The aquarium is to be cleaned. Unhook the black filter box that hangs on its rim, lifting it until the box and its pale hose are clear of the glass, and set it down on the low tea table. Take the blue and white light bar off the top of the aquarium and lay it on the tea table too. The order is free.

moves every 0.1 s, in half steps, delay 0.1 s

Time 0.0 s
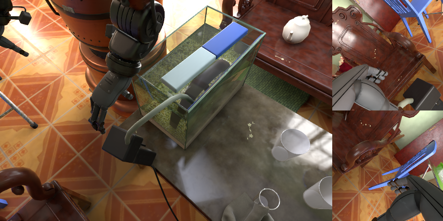C559 R385604355500600499432500426081t513490603i518589604m503590605r489590602e409485395 L465602314500600501567499574081t513510603i518411604m503411605r489410602e489481341

hold
Lt500501500i500498500
Lt500507497i500492496m500495498r500498499
Lt500513493i500486492m500490494r500492496
Lt499517489i500481487m500483488r500488493
Lt500514489i500485490r500483488
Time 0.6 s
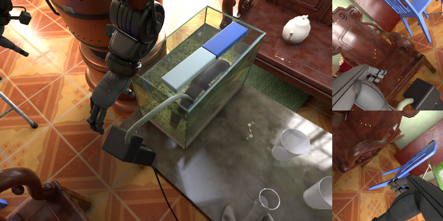C559 R385604355500600500432500426081t513490603i518589604m503590605r489590602e409485395 L465602314500600501567499574081t513519599i518403601m503404601r489405600e489481341

Li500491492m500491493
Li500496495m500494495r500492493
Lt500502497m500496497r500496497
Lt500501499i500501500m500500501r500501500
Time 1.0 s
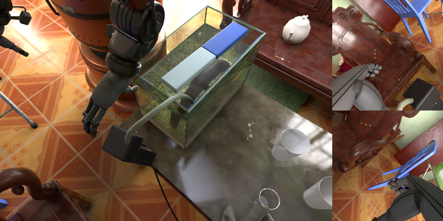C559 R385604355500600500432500426081t513490603i518589604m503590605r489590602e409485395 L465602314500600501567499574081t513530590i518390590m503391591r489390589e489481341

L489510495501498496500t500494506i500512509m500511509r500512509
L473526489503496488500t500488510m500512509
L458544484507496478500i500508506m500506504r500505504
L447558479512494472500t500494504i500501500r500503502
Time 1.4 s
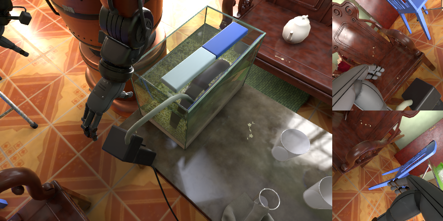C559 R385604355500600500432500426081t513490603i518589604m503590605r489590602e409485395 L462606313506600503566494575081t512523596i518400598m503400599r489400596e484482339

L447564481510490468500t500499500i500504502m500502501r500502501
L456564490503488463500t500505496i500502501m500503502
L469558496498488460500t500500499
L479550498492488458500t500496502m500501500
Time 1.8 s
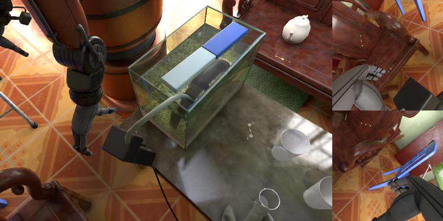C559 R385604355500600500432500426081t513490603i518589604m503590605r489590602e409485395 L452620310531595510556474579081t513522597i518403599m503402600r489402597e456493335

L490542501488490463500t500487505i500506502m500503500
L499534502490492472500t500501500i500499500m500500501
L503522502492496483500t500499501i500499500m500500501
L502510501t500491503i500504502m500503501
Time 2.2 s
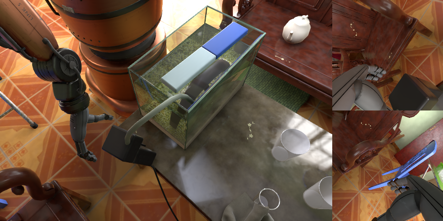C559 R385604355500600500432500426081t513490603i518589604m503590605r489590602e409485395 L451629310553585507543467584081t513516600i518405600m503403601r489402597e425507344

Lt500501500i500499500m500499500
Lt500504498
Lt500506498i500498500m500500501
L508510503t500498502i500505503m500506503r500504503
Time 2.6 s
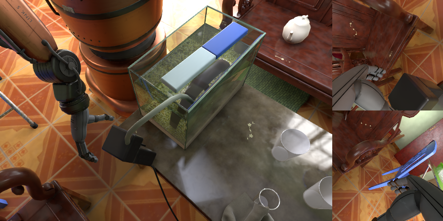C559 R385604355500600500432500426081t513490603i518589604m503590605r489590602e409485395 L452629310554584506542467584081t512516600i518403600m503402601r489402597e421509346

L521528502500498500500i500507504
L528542502t500493503i500508504m500506503r500505503
L531546501t500492503i500506503m500505502r500506503
L528540502i500505502m500505501r500506502
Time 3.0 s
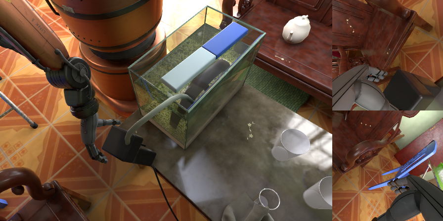C559 R385604355500600500432500426081t513490603i518589604m503590605r489590602e409485395 L456636310554584506542467585081t512512603i518411604m503409605r489407600e423515344

L521532502i500504501m500505500r500505501
L513520502t500502500i500499500m500505500r500505500
Lm500505500r500505500
Lm500505500r500505500
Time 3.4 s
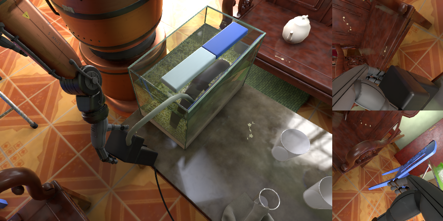C559 R385604355500600499432500426081t513490603i518589604m503590605r489590602e409485395 L459642310554584506542467585081t511512602i517412605m503416605r490414602e427521342

Li500499500m500505500r500506500
Lt501488503i500504501m500502500r500503500
Lt501473505i500513503m500505500r500503501
Lt501459504i500520504m500509500r500505501
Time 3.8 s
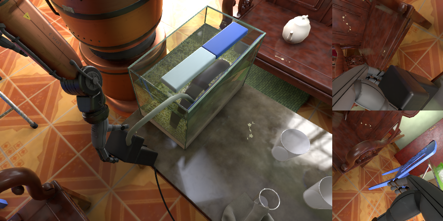C559 R385604355500600500432500426081t513490603i518589604m503590605r489590602e409485395 L459642310554584506542467585081t512514601i517411604m503418605r490418602e427522342

L506504502i500520504m500510500
Lt501468503i500518503
Lr500505500
hold
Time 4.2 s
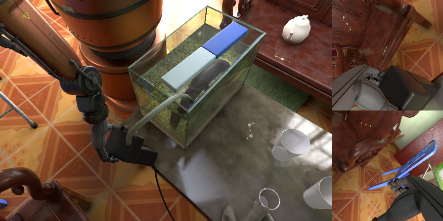C559 R385604355500600499432500426081t513490603i518589604m503590605r489590602e409485395 L459642310554584506542467585080t511509604i517412605m503419605r489419602e427521342

L507506504
L507500504
L507490504
L506476502t501467502i500518503
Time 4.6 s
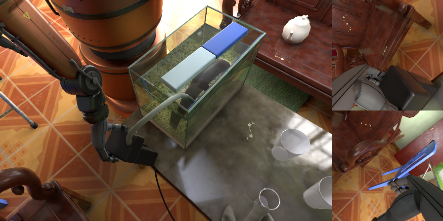C559 R385604355500600500432500426081t513490603i518589604m503590605r489590602e409485395 L460642310553584506542467585080t512508604i518413605m503419605r489419602e427521342

L503462502t500466502i499519503m500509500r500505501
L501442503
L502422501t500465502i500521504m500510500r500506501
L500406500
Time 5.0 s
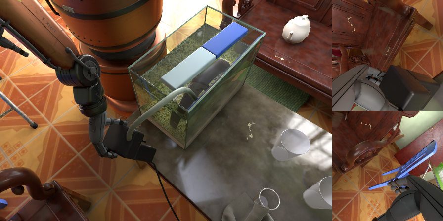C559 R385604355500600500432500426081t513490603i518589604m503590605r489590602e409485395 L460632310553585506542468585079t512508604i517413605m504419605r490419603e428514342

L500394500
L497390501t499464502r500505500
L499392502
L500396500
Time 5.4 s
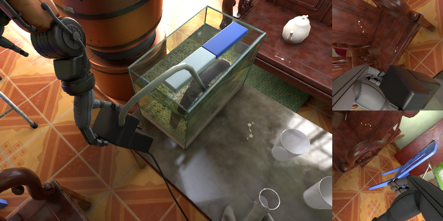C559 R385604355500600500432500426081t513490603i518589604m503590605r489590602e409485395 L460610310553585506542468585079t513508604i517414605m504419606r490419603e429492345

L500398500
L500406500
L500420500
L500448500
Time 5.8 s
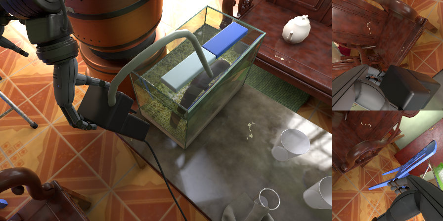C559 R385604355500600500432500426081t513490603i518589604m503590605r489590602e409485395 L460589310553585506542468585079t513508604i517414605m504419606r490419602e433472354

L499478502t498464502i500519503m499511500r501506500
hold
hold
hold
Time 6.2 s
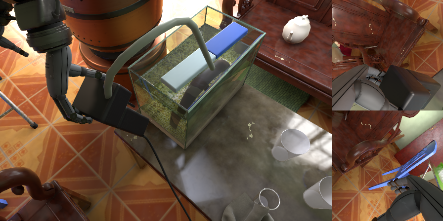C559 R385604355500600500432500426081t513490603i518589604m503590605r489590602e409485395 L460584310553584506542467585080t512509604i518413605m504419606r490419602e434467358

hold
hold
hold
hold
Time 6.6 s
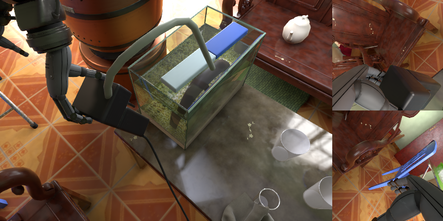C559 R385604355500600500432500426081t513490603i518589604m503590605r489590602e409485395 L460584310553584506542468585080t512509604i518413605m504419606r490419602e434467358

hold
L500496500
hold
hold
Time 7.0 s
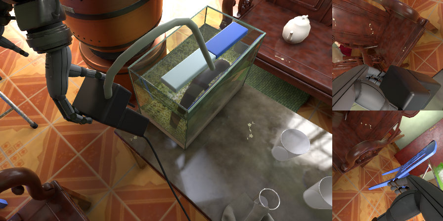C559 R385604355500600500432500426081t513490603i518589604m503590605r489590602e409485395 L460584310553584506542468585080t512509604i518413605m504419606r490419602e434467358

hold
L523492487498496499500
L549490473496490499500
L573498460494486498500t498464502i500520503m500510499r500506500
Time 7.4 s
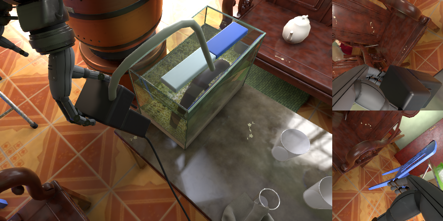C559 R385604355500600500432500426081t513490603i518589604m503590605r489590602e409485395 L464584308553585506540469586080t512509604i517413605m504420606r490419602e436467357

L586508454491484496500
L590526459491482496500
L587542464491480496500
L582552468489478498500
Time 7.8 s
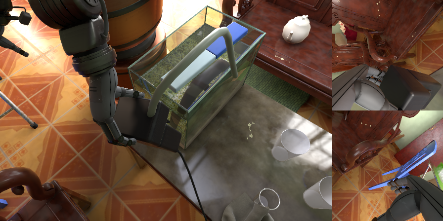C559 R385604355500600500432500426081t513490603i518589604m503590605r489590602e409485395 L482588299553584508528474592080t511509604i518413605m504420606r490419602e445472348

L577560472489478498500
L573566477488478499500
L569568479487476501500
L567570480484474502500
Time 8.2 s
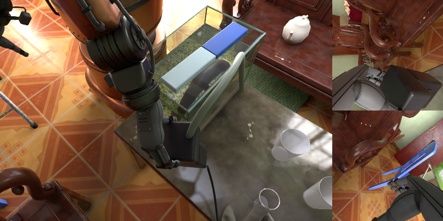C559 R385604355500600500432500426081t513490603i518589604m503590605r489590602e409485395 L499603293552585510511482598080t511509604i518413605m505420606r490419602e452488337

L564574480484474502500
L559576480485476504500
L556576482483476503500
L548576486486478503500
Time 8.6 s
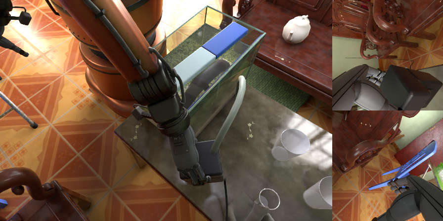C559 R385604355500600500432500426081t513490603i518589604m503590605r489590602e409485395 L514620288547588509492494599080t511509604i518413605m505420606r490419602e460508331

L537574488489482502500
L523562491492488502500t499465502i501520503m498509499r499505501
L509548497
L500534500
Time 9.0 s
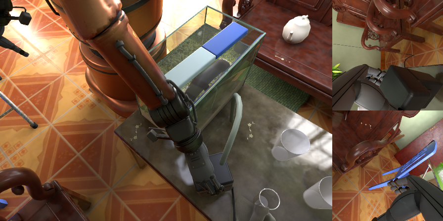C559 R385604355500600500432500426081t513490603i518589604m503590605r489590602e409485395 L521636286544589508481501598080t511509604i518414605m504420606r490419602e465527331

L499526502
L499514502
hold
hold
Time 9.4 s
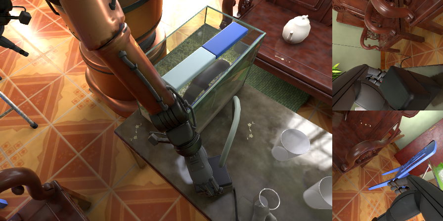C559 R385604355500600499432500426081t513490603i518589604m503590605r489590602e409485395 L520640286545589507481502598080t509510603i518415606m503421606r489420603e465533332

Lt503464503i500518503
hold
hold
hold
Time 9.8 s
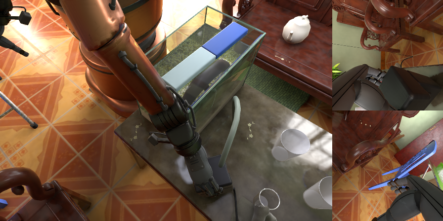C559 R385604355500600499432500426081t513490603i518589604m503590605r489590602e409486395 L520640286545589507481502598080t509510603i518415606m503421606r489420603e465533332

hold
Lt504464503i500517503
hold
hold
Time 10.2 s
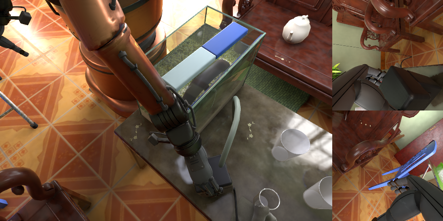C559 R385604355500600499432500426081t513490603i518589604m503590605r489590602e409485395 L520640286545589507481502598079t510510603i518415606m503421606r489420603e465533332

hold
Lt505464503m500508500
hold
hold
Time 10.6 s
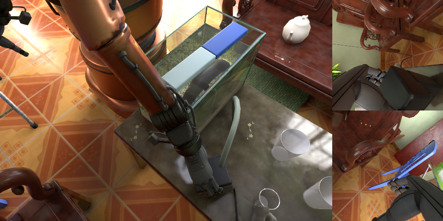C559 R385604355500600499432500426081t513490603i518589604m503590605r489590602e409485395 L520640286545589507481502598079t510510603i518416606m503421606r489420603e465533332

hold
hold
hold
hold
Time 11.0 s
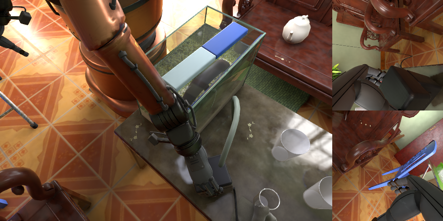C559 R385604355500600499432500426081t513490603i518589604m503590605r489590602e409485395 L520640286545589507481501598079t511510603i518416606m503421606r489420603e465533332

hold
Lt503474504i499511502m500505500r500503500
L500504500t501493502i500503501m500502500r500501500
L499502502t500501499i500499500m500499500r500499500
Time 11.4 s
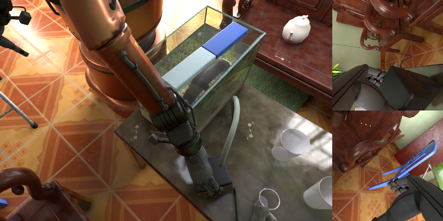C559 R385604355500600499432500426081t513490603i518589604m503590605r489590602e409485395 L520640286545589507481501598080t511511603i517415606m503421606r489420603e465533332

L494494501t500503498i501497499m500496500r500496500
L484474499t499504497i501495497m500493500r500494500
L479450498499498502500t501505497i500493497m500487498r500488498
L493420514497496505500t501504498
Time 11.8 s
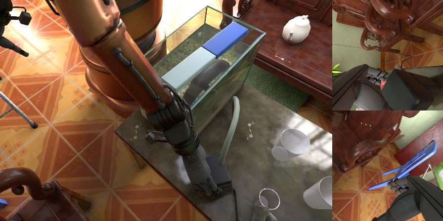C559 R385604355500600500432500426081t513490603i518589604m503590605r489590602e409485395 L518637286545589508481501598081t511515600i518413605m503415606r489415603e464531331

L513400535494492508500t502500501i500494497m500494498r500493498
L528396552493488514500t501498502
L533402566492486519500
L535412577490482522500
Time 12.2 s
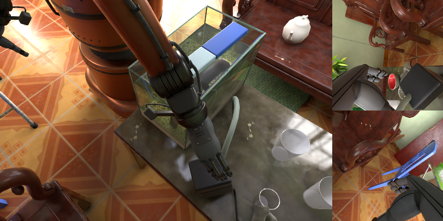C559 R385604355500600500432500426081t513490603i518589604m503590605r489590602e409485395 L521616294536593506474504596081t512516601i517410604m503407604r489406600e469507330

L534424586487480523500
L532436596486478524500
L527448603487476527500
L522460607487474530500
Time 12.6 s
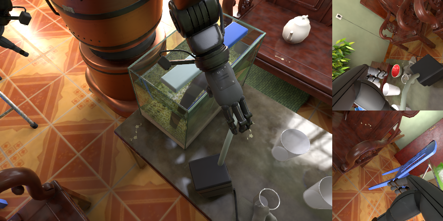C559 R385604355500600500432500426081t513490603i518589604m503590605r489590602e409485395 L527600314519598500458508590081t512515601i517410604m503407604r489406600e487485338

L516470609488476528500
L510480615489476527500
L507488618489478527500
L502500619490480525500
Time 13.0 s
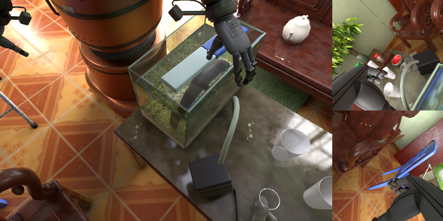C559 R385604355500600500432500426081t513490603i518589604m503590605r489590602e409485395 L530594338498600493440505580081t512515601i517410604m503407604r489406600e503476349

L498512617491482520500
L492524594496488514500
L490528565497494508500
L494520534
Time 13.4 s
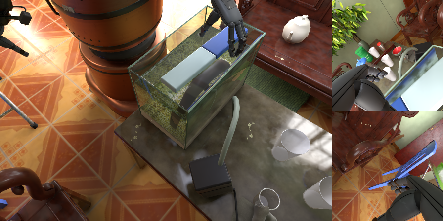C559 R385604355500600500432500426081t513490603i518589604m503590605r489590602e409485395 L528597361486598486431500572081t512515601i517410604m503407604r489406600e517483355

L498506511
hold
hold
L497502505t500496502i500505502m500506502r500506502
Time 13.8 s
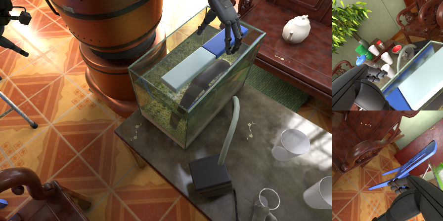C559 R385604355500600500432500426081t513490603i518589604m503590605r489590602e409485395 L527599363485598485431500572081t512515601i517410604m503407604r489406600e521488355

L493506510t500494503
L494516508t500494502i500505501m500505501
L497526505t500495502i500503500m500505500r500506500
L498528503i500503500m500505500
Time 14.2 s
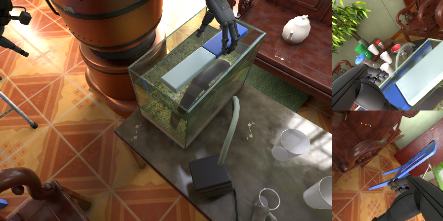C559 R385604355500600500432500426081t513490603i518589604m503590605r489590602e409485395 L526601365485598485431500572081t513509604i517417606m503413605r489412602e522491354

L499524502i500504500m500505500r500505500e500530486
L500518500t500493501i500504500m500505500r500505500e499522490
L500512500t500494500m500505500r500505500
L500506500t500495500i500503500m500505500r500505500
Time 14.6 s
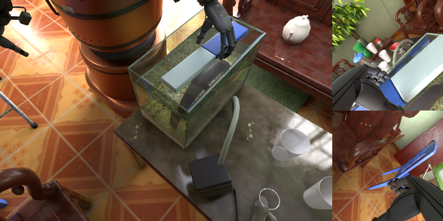C559 R385604355500600500432500426081t513490603i518589604m503590605r489590602e409485395 L526606365485598486431500572071t513504605i517421606m503419605r489419602e522498352

Lt500497500i500503500m500505500r500505500
L500500500t500496500i500504500m500505500r500505500
Lt500496500m500505500r500505500
Lt500496500i500503500m500505500r500505500
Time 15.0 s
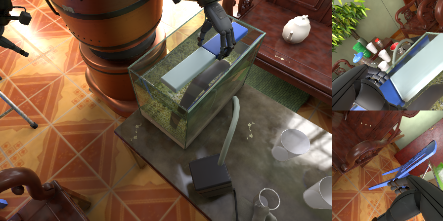C559 R385604355500600500432500426081t513490603i518589604m503590605r489590602e409485395 L526607365485598485431500572061t513499605i517425606m503425605r489425602e523499352

Lt500496500i500503500m500505500r500505500
Lt500496500i500504500m500505500r500505500
Lt500496500m500502500r500505500
Lt500501500i501504500m500499500r500499500
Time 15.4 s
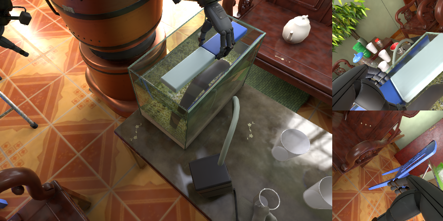C559 R385604355500600500432500426081t513490603i518589604m503590605r489590602e409485395 L526607365485598485431500572054t513496605i517429606m503430605r489430602e523499352

L500500500m500499500r500499500
Lt500494500i500502500m500502500r500501500
Lt501479498i499509499m500506499r500503500
L499500502t502466494i499516497m500510498r500504500
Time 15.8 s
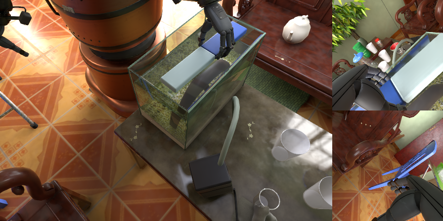C559 R385604355500600500432500426081t513490603i518589604m503590605r489590602e409485395 L526607365485598486431500572053t513496605i518430606m503430605r489430602e523499352

L500500500t502463492i500519497m500511498r500506499
L504488493t502463491i500521496m500513497
L507474483
L508462477t502463491
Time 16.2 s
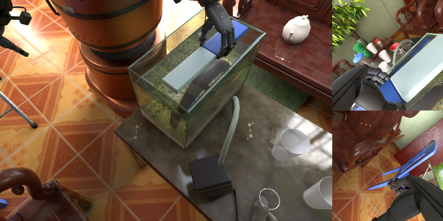C559 R385604355500600500432500426081t513490603i518589604m503590605r489590602e409485395 L527605364485598486431500572050t513494605i517431605m503431605r489431602e522497352

L508458477i500521496
L504472486
hold
L501498498
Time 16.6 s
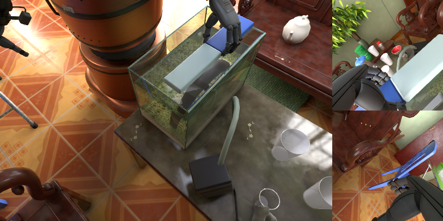C559 R385604355500600500432500426081t513490603i518589604m503590605r489590602e409485395 L528599360485598486431500572050t514494605i518431605m503431605r489431602e519487354

hold
L499498497500498500500
L491496474500490500500
L480494448500482500500
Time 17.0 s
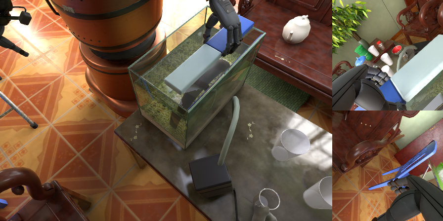C559 R385604355500600500432500426081t513490603i518589604m503590605r489590602e409485395 L528599359486598486429500571050t514494605i518431605m503431605r489431602e518487354

L466492424500472500500
L455488412498466499500
L442486410498464499500
L434486415498464499500t500463491r501506500
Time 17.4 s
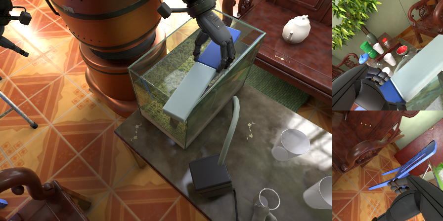C559 R385604355500600500432500426081t513490603i518589604m503590605r489590602e409485395 L520597342490598482416501554050t514493605i518431605m503431605r489431602e506480348

L425486421498464499500
L419490426499464497500
L415496433501464498500
L407500438500466500500
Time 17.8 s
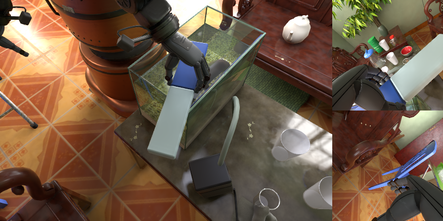C559 R385604355500600500432500426081t513490603i518589604m503590605r489590602e409485395 L503595324496598480404502529050t513494605i518431605m503431605r489431602e486476343

L404506445498466499500
L403516451498464499500
L404528460500464500500
L406538468500464500500
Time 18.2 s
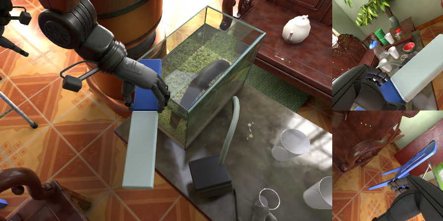C559 R385604355500600500432500426081t513490603i518589604m503590605r489590602e409485395 L482598311502598479400503503050t513494605i518431605m503431605r489431602e467479339

L415554479500462500500
L427570490500462500500
L447584500497462501500
L467594509497462501500
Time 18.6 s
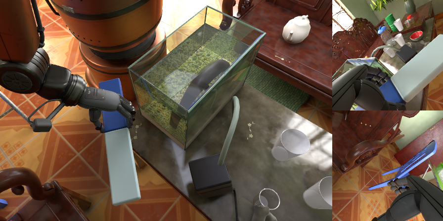C559 R385604355500600500432500426081t513490603i518589604m503590605r489590602e409485395 L464612307508598481403503475050t513494605i518431605m503431605r489431602e455495334

L489602517497464501500
L505606521497468501500
L522604524497470501500
L534602528497470501500
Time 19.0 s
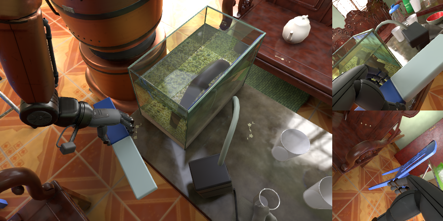C559 R385604355500600500432500426081t513490603i518589604m503590605r489590602e409485395 L463635311514597482413503450050t513494605i518431605m503431605r489431602e452519332

L544602527497472501500
L549598528497476501500
L548588525497480501500
L542578521497484501500
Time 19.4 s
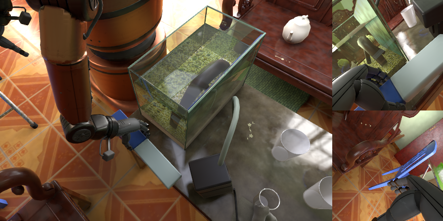C559 R385604355500600500432500426081t513490603i518589604m503590605r489590602e409485395 L473658318517597484425502434050t513494605i518431605m503431605r489431602e458542335

L527564513
L513550506500496500500
L504536501
L500526500
